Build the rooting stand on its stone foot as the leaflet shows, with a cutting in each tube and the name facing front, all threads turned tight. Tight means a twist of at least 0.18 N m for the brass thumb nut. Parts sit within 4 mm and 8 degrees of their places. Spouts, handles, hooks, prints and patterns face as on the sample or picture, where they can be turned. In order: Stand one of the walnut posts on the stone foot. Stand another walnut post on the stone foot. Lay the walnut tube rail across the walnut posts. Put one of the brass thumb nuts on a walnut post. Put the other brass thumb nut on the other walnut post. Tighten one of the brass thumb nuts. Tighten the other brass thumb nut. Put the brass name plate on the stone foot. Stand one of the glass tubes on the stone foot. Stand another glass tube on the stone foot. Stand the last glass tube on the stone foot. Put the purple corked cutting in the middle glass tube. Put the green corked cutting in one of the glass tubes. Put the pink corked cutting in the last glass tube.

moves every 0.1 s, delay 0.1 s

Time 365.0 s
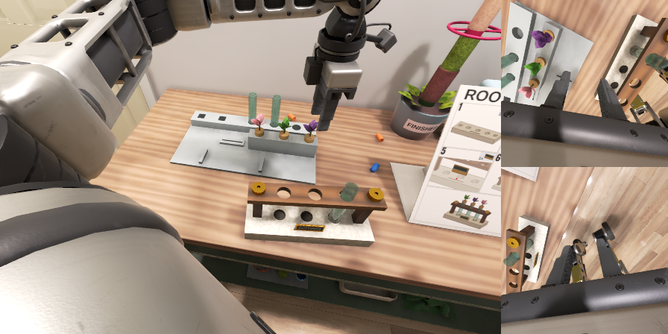C549 R578565271500600500551500414036e612504208 L530571349501600501512500401042e458522341 E540549

L481501556500482500500
L481501557500482500500e498498500
L481501557500482501500
L483505554501482500500
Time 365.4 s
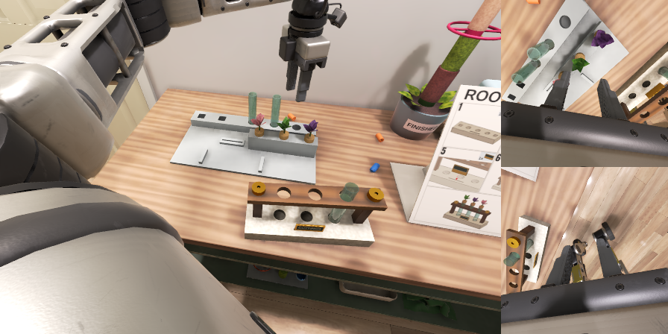C549 R578565271500600500551500414036e612504208 L522571371500600500536499407042e456522341 E540549

L484513549501484500500
L488521536500488500500
L494527520500493500500
L499524509501497500500
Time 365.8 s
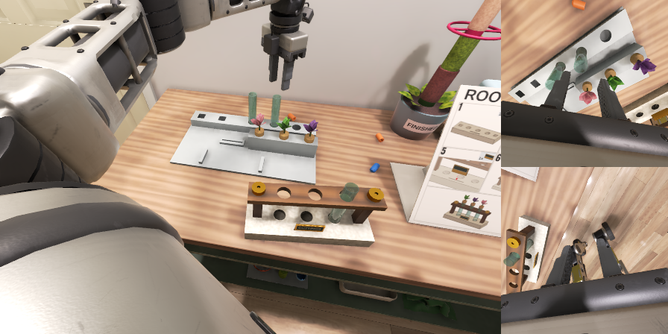C549 R578565271500600500551500414036e612504208 L516578389500600499555499417042e462524341 E540549

L501517502
L501509500
hold
L500500500
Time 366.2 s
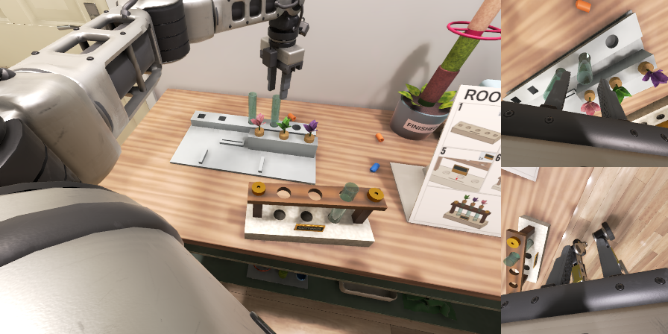C549 R578565271500600500551500414036e612504208 L516584391500600500556500417042e463528341 E540549

hold
L500501500
L501509500
L501517499
L500519499500500501500
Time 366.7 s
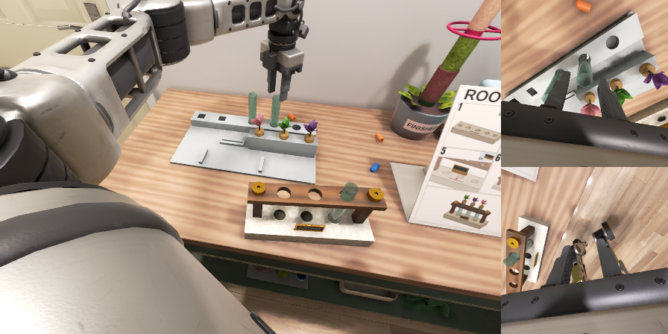C549 R578565271500600500551500414036e612504208 L516587391500600500556500417042e463529341 E540549

L500516500
L500509500
hold
hold
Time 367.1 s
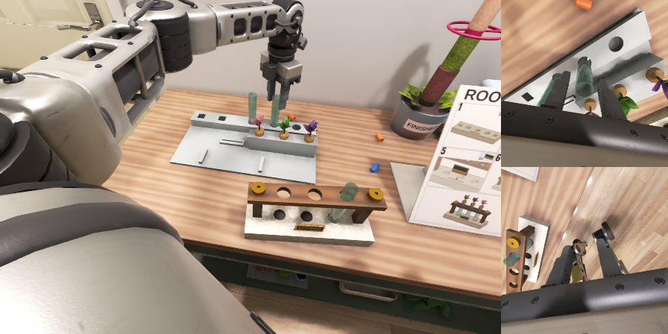C549 R578565271500600500551500414036e612504208 L516593390499600500556500417042e464532341 E540549

L500500500500500500480
hold
hold
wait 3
L500491500
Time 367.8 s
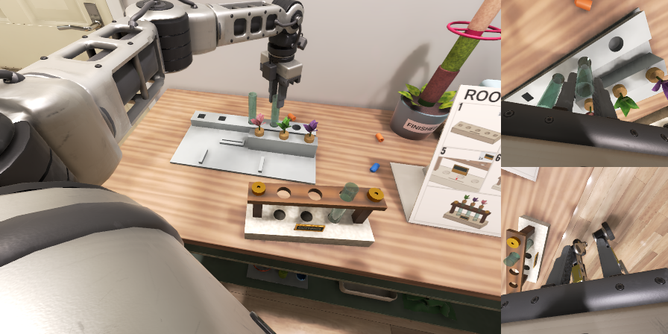C549 R578565271500600500551500414036e612504208 L516593390499600500556500417024e464532341 E540549

L500481500
L500472500
L500468500
L500466500
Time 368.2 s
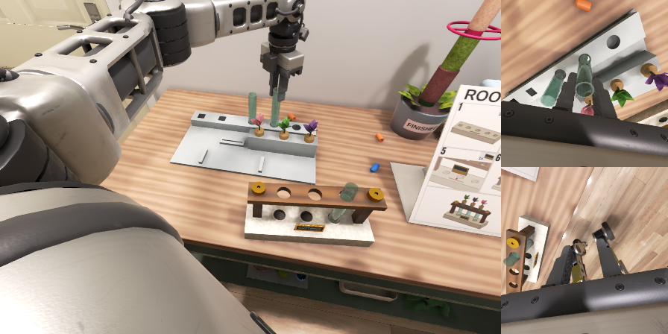C549 R578565271500600500551500414036e612504208 L516583390499600500556500417024e463527341 E540549

L500466499
L501462495500499500500
L502458490
L503460476500499500500
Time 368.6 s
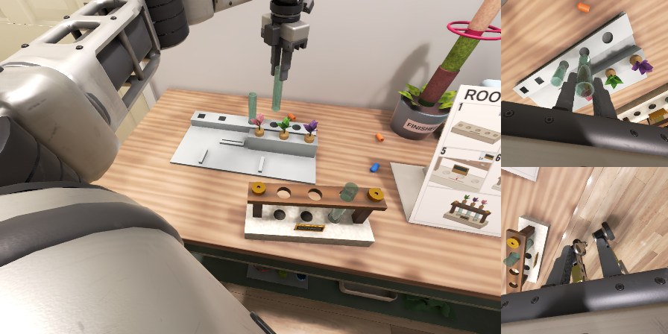C549 R578565271500600500551500414036e612504208 L516567389500600500557500418024e463519341 E540549

L506466461500498500500
L508477451500497500500
L509487444500497500500e483493499
L509494440499497500500e487495499
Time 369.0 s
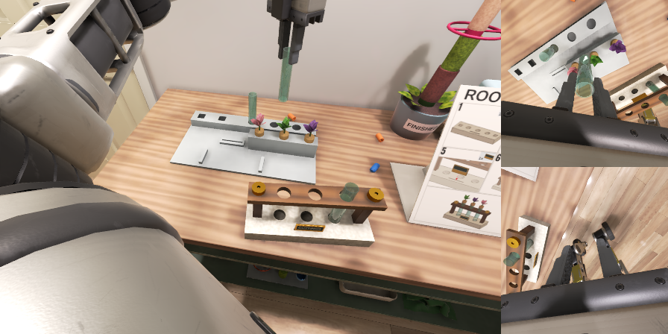C549 R578565271500600500551500414036e612504208 L519554371500600501560501420024e455515340 E540549

L509496439499498500500e493496499
L510496440499498500500e498496499
L510496440499497500500e504494499
L510496439499497500500e509494499
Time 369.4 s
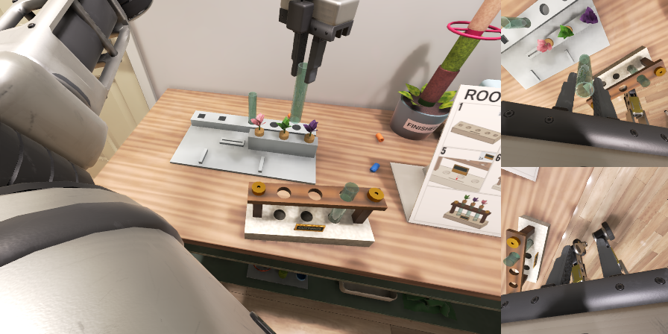C549 R578565271500600500551500414036e612504208 L523552345500600501562501422024e454513340 E540549

L510498439499497500500e514492498
L510503442
L509508447499498500500
L507518461
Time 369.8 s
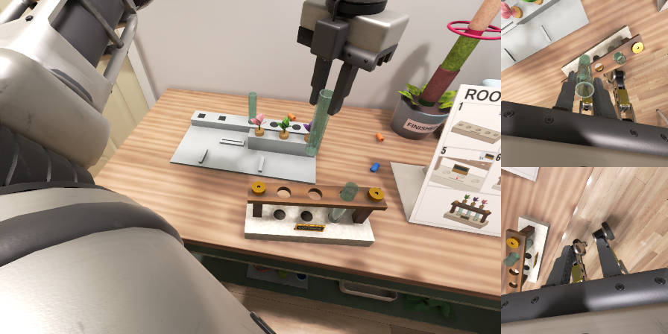C549 R578565271500600500551500414036e612503208 L527551322500600501565501424024e458510339 E540549

L504526477499499500500
L502524490
L501518497
L501509500
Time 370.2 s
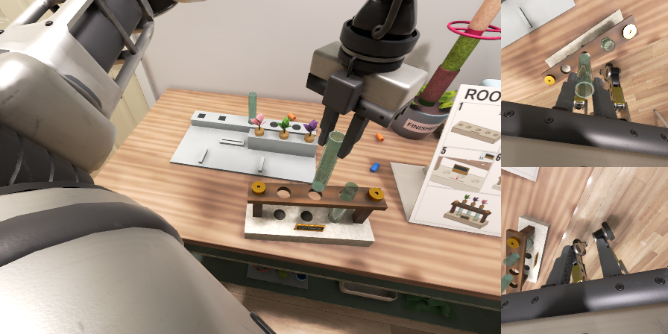C549 R578565271500600500551500414036e612503208 L529561310500600500566500425024e464513339 E540549

hold
L500500500
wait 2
L499501500
L498504500
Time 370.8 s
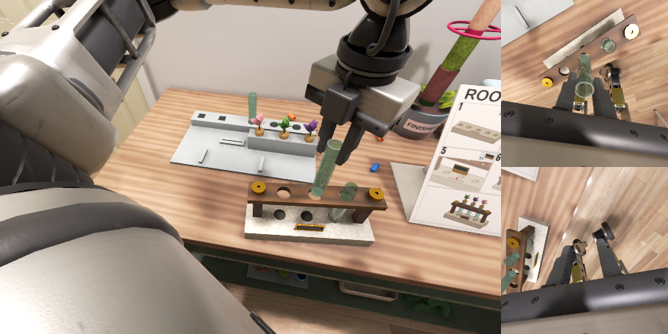C549 R578565271500600500551500414036e612503208 L529563310500600500566500425024e464514340 E540549

L499508500
L500512500
L500521500
L500530500
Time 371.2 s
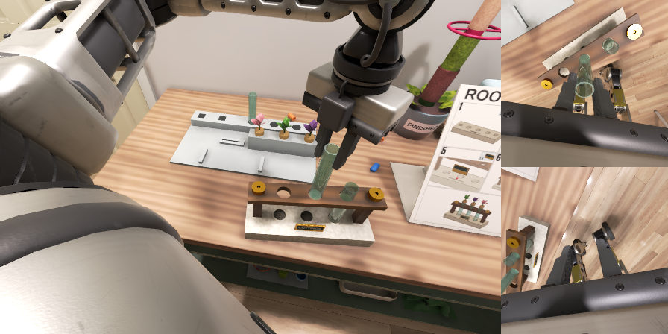C549 R578565271500600500551500414036e612503208 L529566310500600500566500425024e463515340 E540549

L500535500
L500537500
L500530500
L500520500e502506500
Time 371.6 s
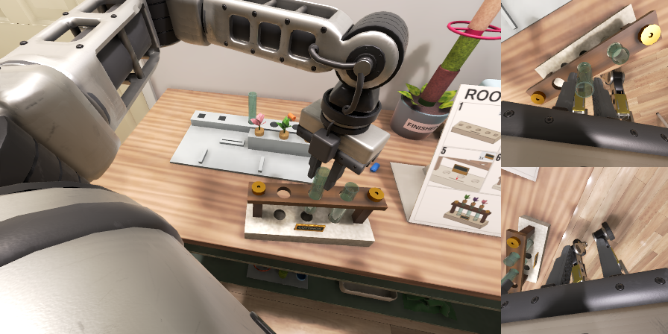C549 R578565271500600500551500414036e612503208 L529581310500600500566500425024e464523341 E540549

L500514500
L500511500
hold
L500501500
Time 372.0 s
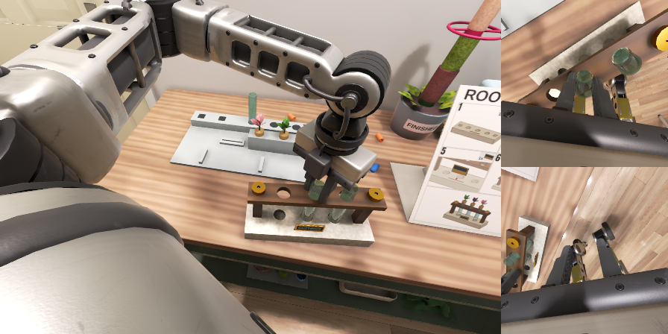C549 R578565271500600500551500414036e612504208 L529589310500600500566500425024e464526341 E540549

hold
hold
L500500500
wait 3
L500500500500500500512
hold
hold
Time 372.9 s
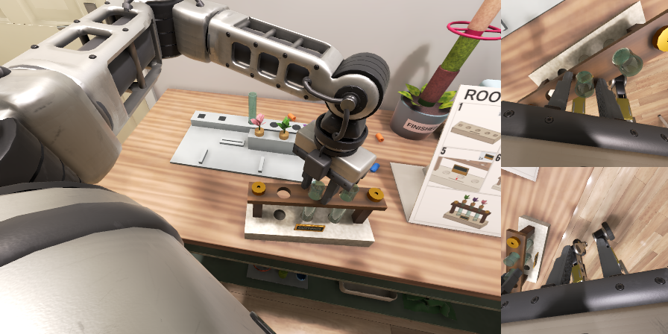C549 R578565271500600500551500414036e612504208 L529589310500600500566500425036e464526341 E540549

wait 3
L500495500
L500489500
L500483500
L499478501500499500506
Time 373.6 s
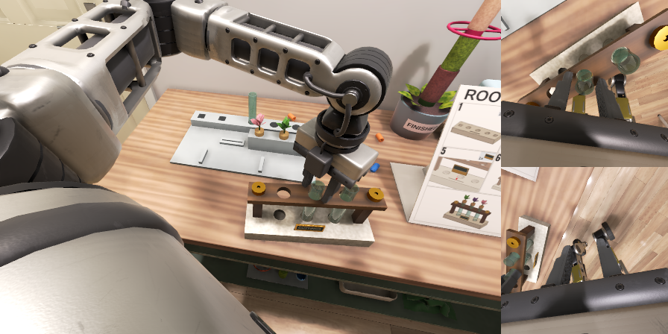C549 R578565271500600500551500414036e612504208 L529587310500600500566500425036e464525341 E540549

L497472508500496500500
L494470518500493500500
L488476535500487500500
L483486549500481500500
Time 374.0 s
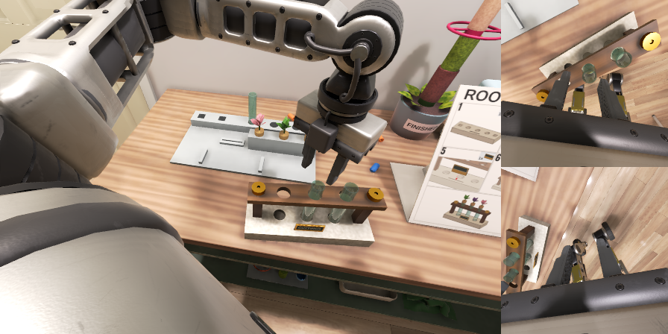C549 R578565271500600500551500414036e612504208 L527574316500600500572500431042e457519341 E540549

L480494556500478500500
L479498558500477500500
L479500558500476501500e477500497
L480501558500476501500
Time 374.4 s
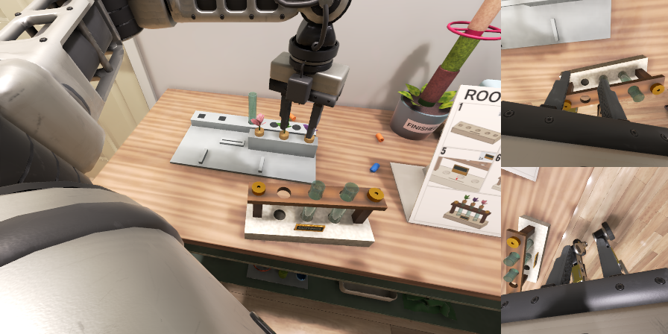C549 R578565271500600500551500414036e612504208 L518571341500600499591500460042e445520340 E540549

L480500558501477500500
L479501558501477500500
L479501557501477500500
L480502557501477500500
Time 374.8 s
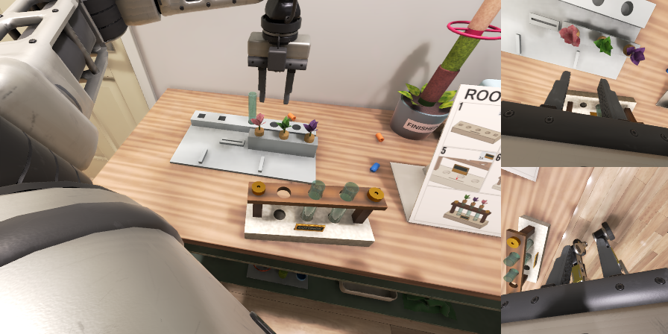C549 R578565271500600500551500414036e612503208 L509571364500600499600500490042e442521339 E540549

L481506556500477501500
L483512551500479501500
L488522537501485500500
L493528521502490500500
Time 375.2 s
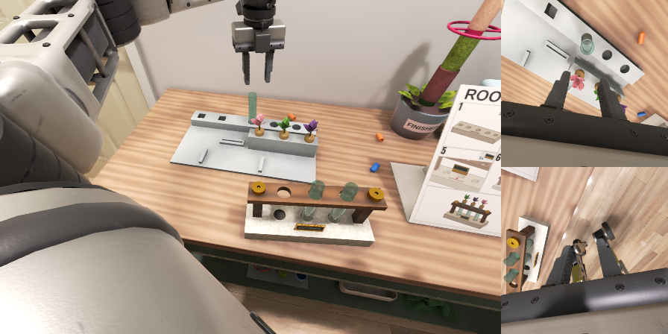C549 R578565271500600500551500414036e612503208 L500575390500600499596500528042e448524341 E540549

L498525509
L500518503
L501509500500500500500
hold
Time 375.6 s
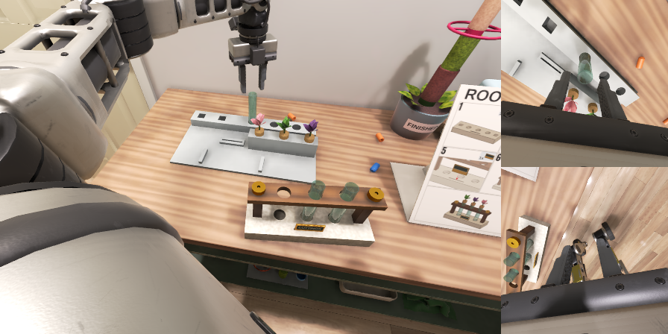C549 R578565271500600500551500414036e612503208 L498584394500600500594500533042e449527341 E540549

hold
hold
L501508500
L501517500
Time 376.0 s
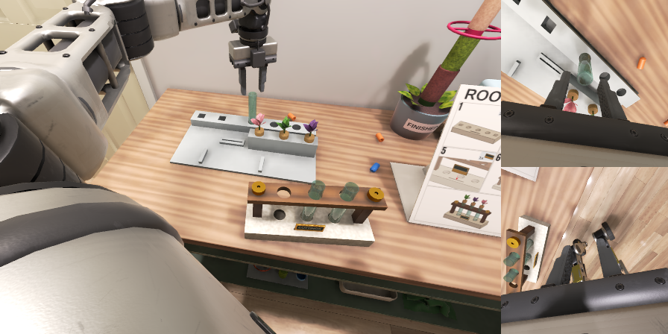C549 R578565271500600500551500414036e612503208 L499585394500600500594500534042e449527341 E540549

L500519500
L500514500
L500508500
hold
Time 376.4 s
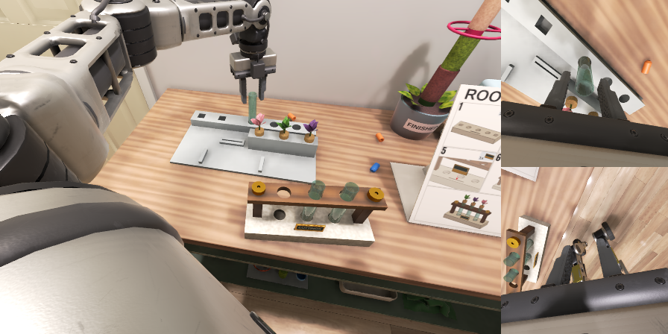C549 R578565271500600500551500414036e612503208 L499592394500600500594500534042e450530341 E540549

hold
L501499500501501500480
hold
L500500500500500500500
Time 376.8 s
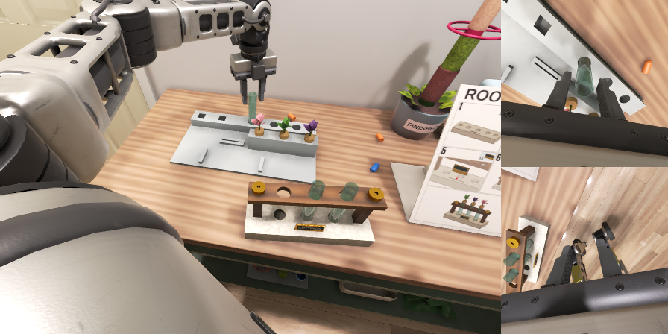C549 R578565271500600500551500414036e612503208 L499592393500600501595500533024e450530341 E540549

hold
hold
hold
L500491500
L500481500
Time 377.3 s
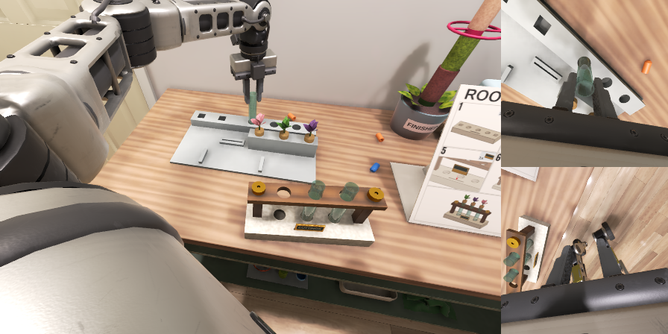C549 R578565271500600500551500414036e612503208 L499592394500600500594500533024e450530341 E540549

L500473500e500486500
L499468500
L500466500
L500466499
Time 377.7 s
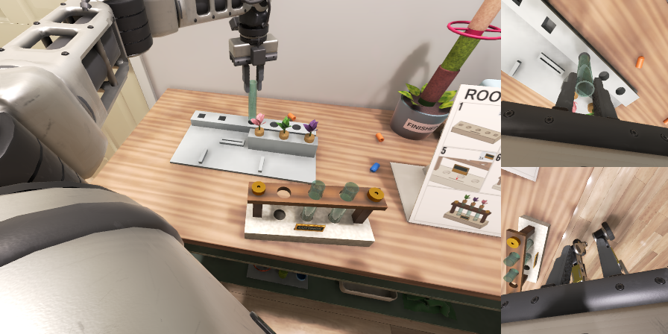C549 R578565271500600500551500414036e612503208 L499581394500600500594500533024e449525341 E540549

L501461496500499500500
L502457490
L505459475500499500500
L507466460500498500500
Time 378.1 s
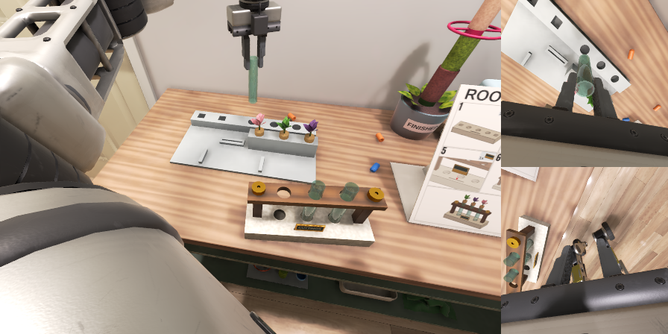C549 R578565271500600500551500414036e612503208 L499562390500600500594500534024e447517340 E540549

L508478448500497500500
L510488442499497500500
L511494439499498500500
L511495438499498500500e491495497
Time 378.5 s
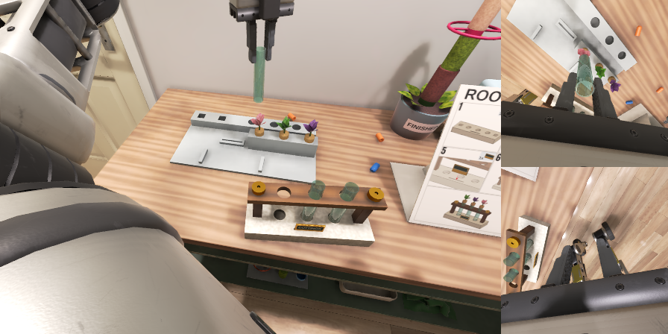C549 R578565271500600500551500414036e612503208 L503553370500600501593500537024e440515338 E540549

L511496438499497500500e494492497
L511496438499497500500
L512497438499497500500
L512497438499497500500
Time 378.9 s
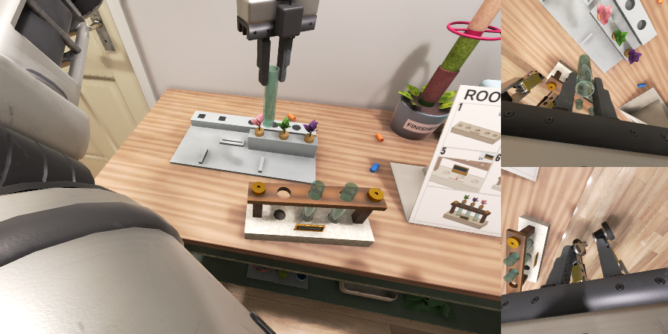C549 R578565271500600500551500414036e612504208 L508551343500600501591500541024e438512337 E540549

L511502440499498500500
L510508445499498500500
L508518460
L505526476499499500500
